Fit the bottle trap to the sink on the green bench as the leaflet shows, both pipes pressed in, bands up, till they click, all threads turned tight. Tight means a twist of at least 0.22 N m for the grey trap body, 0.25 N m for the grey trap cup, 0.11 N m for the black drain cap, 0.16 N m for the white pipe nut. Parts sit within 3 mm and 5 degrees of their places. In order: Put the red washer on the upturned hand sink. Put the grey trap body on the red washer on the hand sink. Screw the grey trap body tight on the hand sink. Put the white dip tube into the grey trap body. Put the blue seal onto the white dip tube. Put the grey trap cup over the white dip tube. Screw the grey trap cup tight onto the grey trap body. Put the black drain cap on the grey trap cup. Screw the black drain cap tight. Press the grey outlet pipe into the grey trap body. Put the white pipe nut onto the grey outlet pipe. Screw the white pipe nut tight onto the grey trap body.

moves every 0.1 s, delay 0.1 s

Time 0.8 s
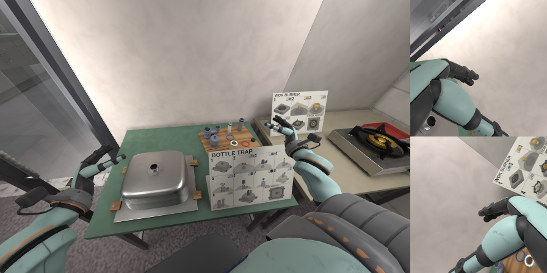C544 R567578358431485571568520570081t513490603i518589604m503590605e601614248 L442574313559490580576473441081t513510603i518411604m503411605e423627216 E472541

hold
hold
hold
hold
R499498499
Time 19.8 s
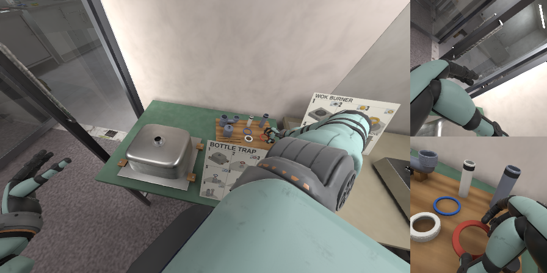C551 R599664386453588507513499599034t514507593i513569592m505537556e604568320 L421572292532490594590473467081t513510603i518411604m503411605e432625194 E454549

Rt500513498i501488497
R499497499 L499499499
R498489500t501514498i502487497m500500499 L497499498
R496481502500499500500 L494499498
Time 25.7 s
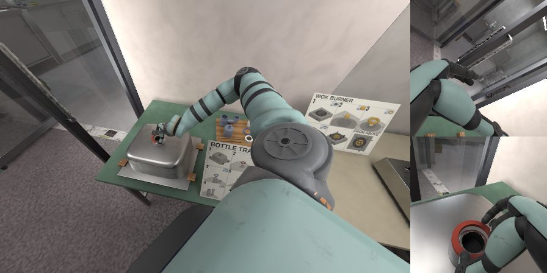C551 R448638359452586483467500594034t515507593i513570592m505538553e539561356 L393572287532490594590473467081t513510603i518411604m503411605e415614181 E454549

R501508499t498514497i502486496e501512498 L501499499
R501509499
R501508499
R501504499
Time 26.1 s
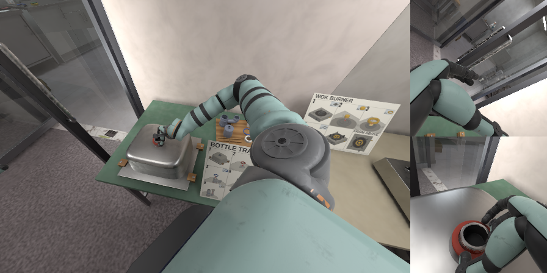C551 R448642359452586483467500594034t515507593i513570592m505538553e539566355 L393572288532490594590473467081t513510603i518411604m503411605e415615181 E454549

hold
R500499499
hold
Rt501511498i502489497
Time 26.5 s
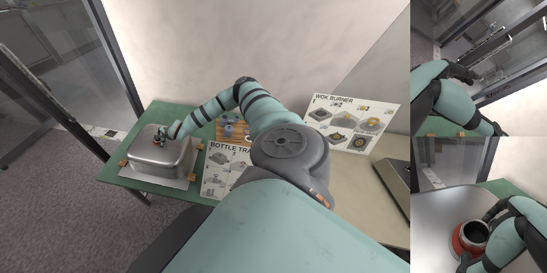C551 R448643359452586483467500594034t514507593i513570592m505538553e539566355 L393572288532490594590473467081t513510603i518411604m503411605e415615181 E454549

R500498499t500504500i501496500
R500497499t500499501i500500501
R500497499t501498501i500502502
R500497499t500497502i499503503
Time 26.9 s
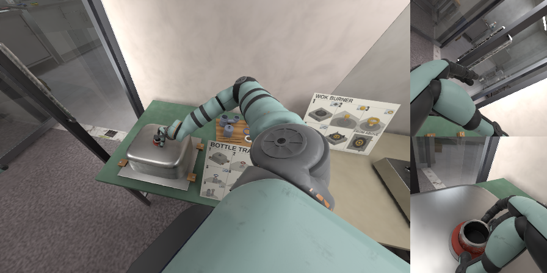C551 R448643359452586483467500594035t515507594i513570593m505538553e539566355 L393572288532490594590473467081t513510603i518411604m503411605e415615181 E454549

R501496499t500497503i500503504
R501494499t499495505i500506506m500500501
R501493499t499496505i500505505m500499504
R501491499t498498503m500500505
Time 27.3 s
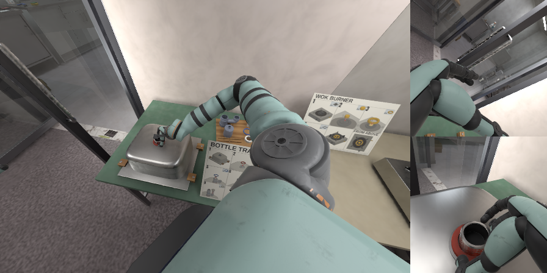C551 R448641359452586483467500594043t515502598i513576599m505538553e539565356 L393572288532490594590473467081t513510603i518411604m503411605e415615181 E454549

R500488500m500500505
R500484500m500500505
R500477499m500499504
R501470499m500499503e502480502
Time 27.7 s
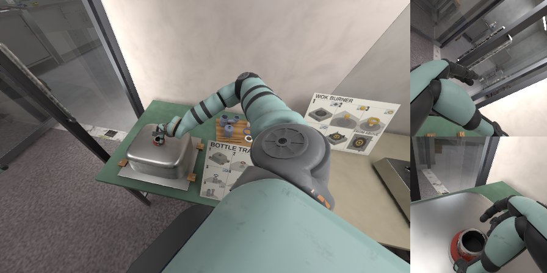C551 R448636359452586483467500594044t513501600i512578600m505538560e541561356 L393572288532490594590473467081t513510603i518411604m503411605e415615181 E454549

R501470498e502478502
R501475499
R500485499
hold
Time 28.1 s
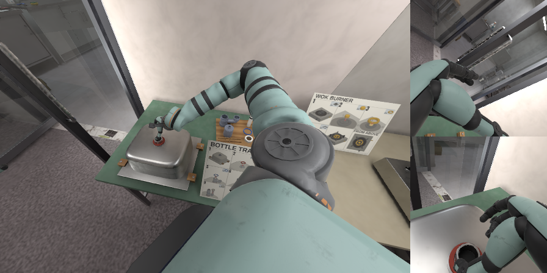C551 R448624359452586483467500594044t513501600i512578600m505537562e542553357 L393572288532490594590473467081t513510603i518411604m503411605e415615181 E454549

R500498499
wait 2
Rt500499501i501502502m500500504
Rt500495503i502504504m500501518
Rt501492503i504509503m498524537
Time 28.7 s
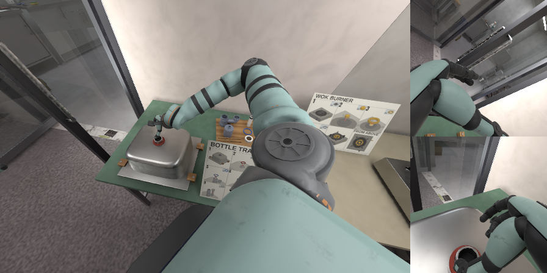C551 R448624359452586483467500594045t513500601i513579602m505536565e542553357 L393572287532490594590473467081t513510603i518411604m503411605e415615181 E454549

Rt502491502i504508502m498546537
Rt501494501i503503501m499544523
Rt499498500i502502500m501532506
Rt499499500m501515500
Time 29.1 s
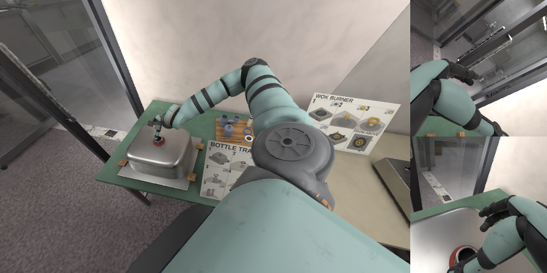C551 R448624359452586483467500594081t514490603i517588605m503579606e542553357 L393572287532490594590473467081t513510603i518411604m503411605e415615181 E454549

hold
hold
R506489507503501500500t500507501i500497501m500498500
R512481515506503501500t500510501i500492501m500492500
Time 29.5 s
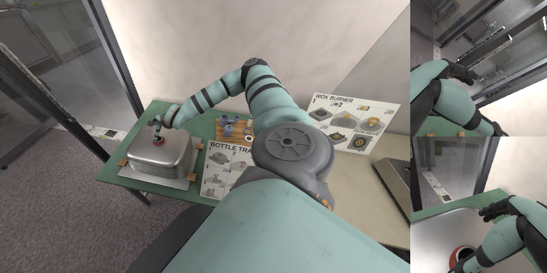C551 R448624359452586484467500594081t513490603i518589604m504589606e543552357 L393572287532490594590473467081t513510603i518411604m503411605e415615181 E454549

R520485525510505502500t500508501i500490501m500490500
R528494534513505502500i500495500m500496500
R533500538514505502500t499500500m500501500e525501496
R536502537514506502500t500506501i500498501m500499500e524502495
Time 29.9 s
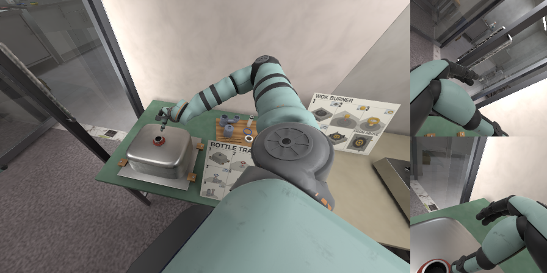C551 R458619373449586501474484595069t513499605i518580605m504581606e553551356 L393572287532490594590473467081t513510603i518411604m503411605e415615181 E454549

R537503535513506501500t500501500i500499500e521501495
R538503534513506499500t500503500i500497500m500499500
R539504532512507498500t500509500i500493500m500498500
R540503530510507496500t500498500i500501500
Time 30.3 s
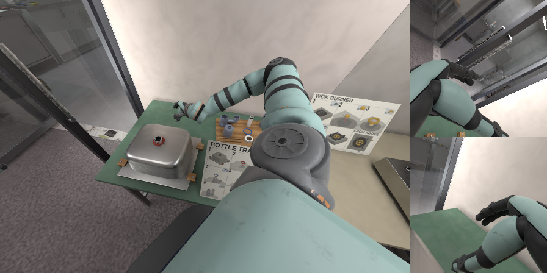C551 R474621389450584522482465592064t513502605i518577606m504580606e563551353 L393571287532490594590473467081t513510603i518411604m503411605e414615181 E454549

R542503528508507495500
R543504527506507493500
R544505525503507492500t500498499e512490495
R545505523500507491500
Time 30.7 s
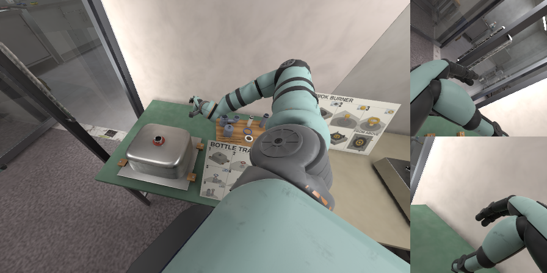C551 R493623402461585535488457589066t513500605i518579606m504579606e569549350 L393571287532490594590473467081t513510603i518411604m503411605e414615181 E454549

R545505521497507490500
R546506520494507489500
R546508518491507489500
R546510516489506490500
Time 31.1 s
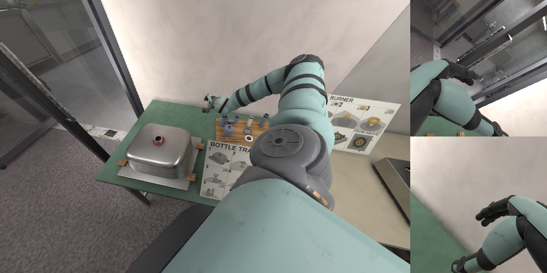C551 R514627412478592533491464593066t513500604i518579606m504579606e574545348 L393571287532490594590473467081t513510603i518411604m503411605e414615181 E454549

R544512514487505490500
R542516511485505490500e493495503
R537521509484505492500
R530524507486504493500
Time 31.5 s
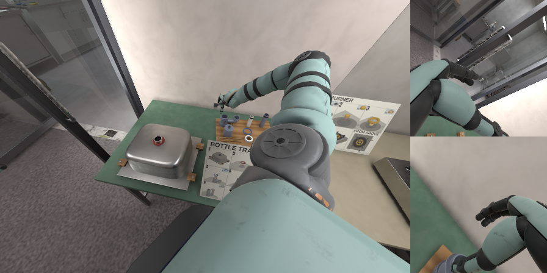C551 R533635418493599514495486599066t513500604i518579606m504579606e572544349 L393571288532490594590473467081t513510603i518411604m503411605e414615181 E454549

R519524504490503495500
R509520501494502497500
R504511499
hold
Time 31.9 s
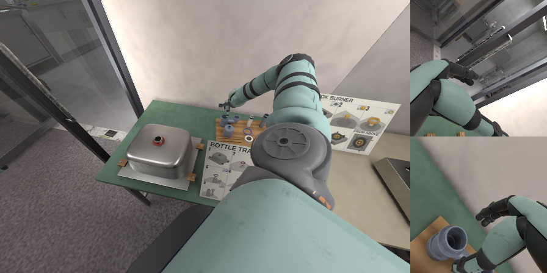C551 R541645419499600500498500600066t513500604i518579606m504579606e566548351 L393572288532490594590473467081t513510603i518411604m503411605e414615181 E454549

R500498498500500499500
hold
R500498499
R500500500
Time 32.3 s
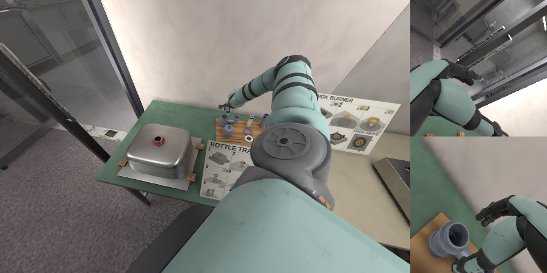C551 R541646419500600500498500600066t513500604i518579606m504579606e566548351 L393572288532490594590473467081t513510603i518411604m503411605e414615181 E454549

R499507504
R498514509
R497516511
R498517509
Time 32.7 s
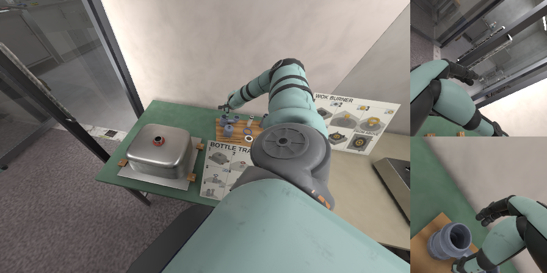C551 R540650422500600500498500600066t513500604i518579606m504579606e561553353 L393572288532490594590473467081t513510603i518411604m503411605e414615181 E454549

R499514505
R499511501
R500510499
R501509499
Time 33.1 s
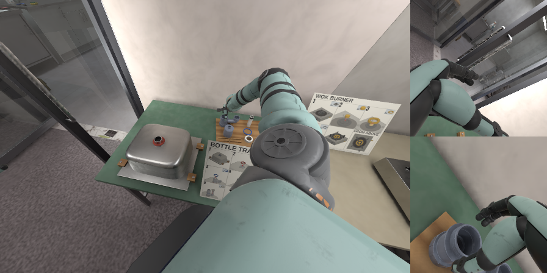C551 R540657424500600500498500600066t513500604i518579606m504579606e557560354 L393572287532490594590473467081t513510603i518411604m503411605e414615181 E454549

R500505499
hold
hold
hold
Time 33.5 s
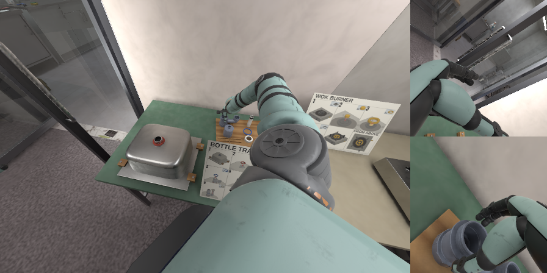C551 R540660425500600500498500600066t513500604i518579606m504579606e556562354 L393572288532490594590473467081t513510603i518411604m503411605e414615181 E454549

hold
hold
R499497498
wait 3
Rt500507501i500496500m500495500
Rt500512501i500490500m500489500
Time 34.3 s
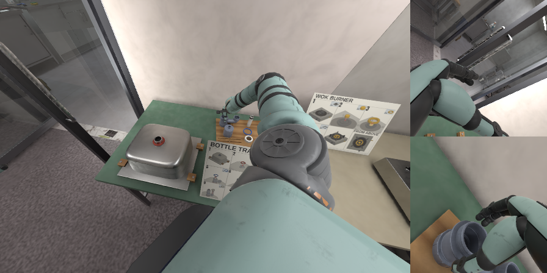C551 R540660424500600500498500600064t513501604i518578606m504578606e557561354 L393572288532490594590473467081t513510603i518411604m503411605e414615181 E454549

Rt500512500i500490500m500488500
Rt500509500i500490500m500488500
Rt500508500i500489500m500494500
Rt500502500i500499500m500497499
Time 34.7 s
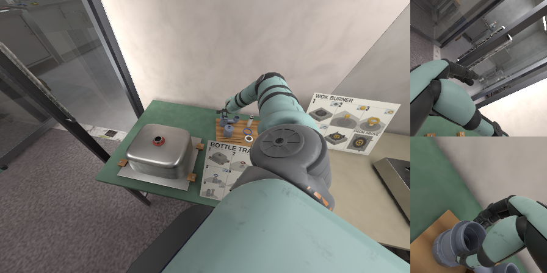C551 R540659425500600500498500600044t513510605i518565606m504568606e557561354 L393572288532490594590473467081t513510603i518411604m503411605e414615181 E454549

Rt500513498i500496499m500495498
Rt501522495i499490497m500492497
Rt501523495i499488498m500491498
Rt502525494i499484497m500486497
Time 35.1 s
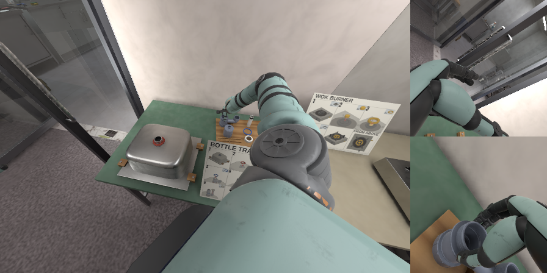C551 R540659424500600500498500600043t513512605i517566605m503569606e557561354 L393572288532490594590473467081t513510603i518411604m503411605e414615181 E454549

Rm500487497
hold
Ri500485497
hold
R501498498
R501492498
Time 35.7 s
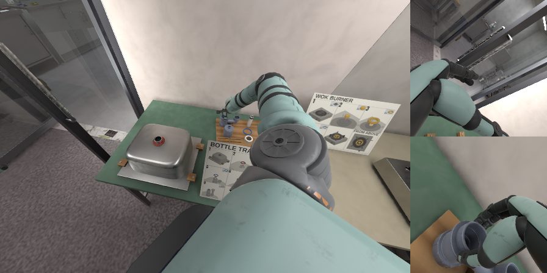C551 R540659424500600500498500600042t512512605i517565605m503569606e557561354 L393572288532490594590473467081t513510603i518411604m503411605e414615181 E454549

R500485499
R500480499t502521496i500488498
R500477498t501517497i500490499m501489498
R500477497t501520496i500489498e503481500
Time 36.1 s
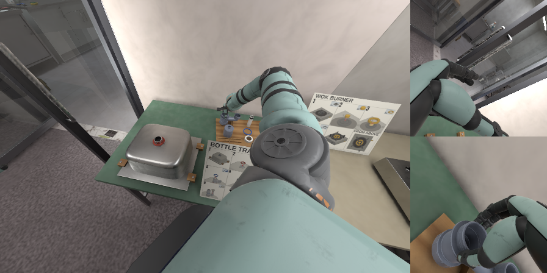C551 R540652424500600500498500600042t513512605i518565605m503569606e559555353 L393572287532490594590473467081t513510603i518411604m503411605e414615181 E454549

R500479498t501523495i499487497m501488497
R500486498t502525494i499486497m500487497
hold
hold
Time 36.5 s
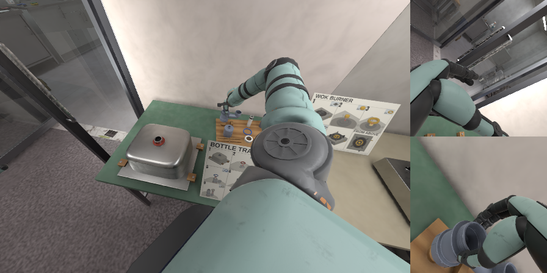C551 R540647424500600500498500600042t512512605i517565605m503569606e560550353 L393572288532490594590473467081t513510603i518411604m503411605e414615181 E454549

hold
R496484498503499500500
R491470496506496500500
R481465492509493500500
R470464489511492500500
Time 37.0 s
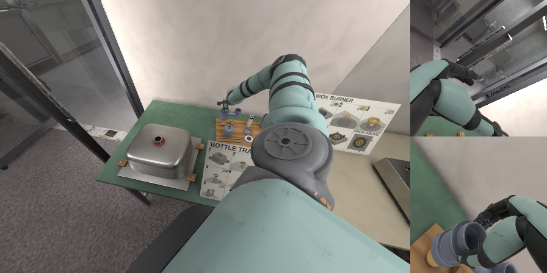C551 R537639424500600506494494600042t512512605i517565605m503569606e567545351 L393572287532490594590473467081t513510603i518411604m503411605e414615181 E454549

R462467487513491500500
R458472484514490501500
R456477482513490502500
R455482480512490502500t502526493i500483496m501489497e493500503
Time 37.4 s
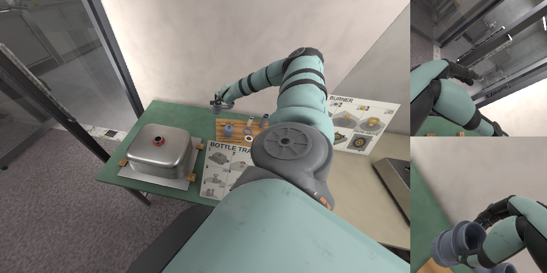C551 R520626419497597526480474595040t512513605i517565605m503565606e570542349 L393572288532490594590473467081t513510603i518411604m503411605e414615181 E454549

R455484478510490502500
R455486476508490502500
R456488474507490502500
R457489472505490502500
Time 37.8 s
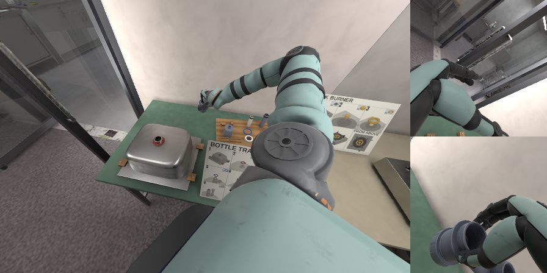C551 R500620410490592538468460586040t512512604i518565605m504565605e566543351 L393572288532490594590473467081t513510603i518411604m503411605e414615181 E454549

R458490471503490501500
R459491470501490500500e482501507
R460491468499491500500e481500506
R461491467498490499500e479498506
